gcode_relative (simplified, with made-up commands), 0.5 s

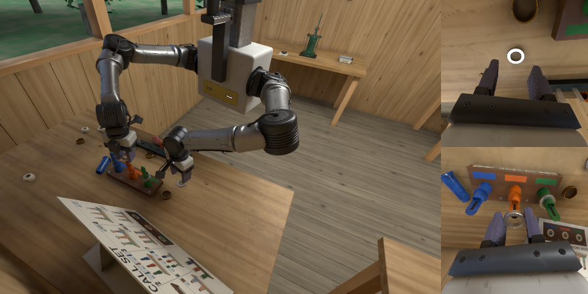R 597 -27 146, 0 -1 -100, -46 89 -1, 34. L 483 131 63, 0 0 -100, -5 -100 0, 51. Base. Camera 828 547 692, -61 -43 -67, -62 78 6

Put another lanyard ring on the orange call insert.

T1 G91 G1 X0.7 Y0.4 Z-11.1 A0.4 B-0.3 C0.0 S26.9
T2 G91 G1 X0.2 Y0.0 Z-2.4
